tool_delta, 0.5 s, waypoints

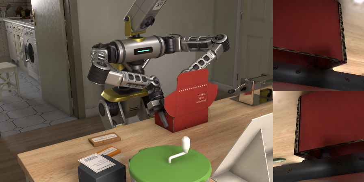R 127 599 1433, 32 82 -48, 84 -1 55, 9. L 304 599 1546, 32 82 -48, 83 0 56, 9. Base. Camera 1397, -1 29 96, 100 3 0

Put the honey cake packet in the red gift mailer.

R492498436499511498516 L495501438501510500513 B500500500
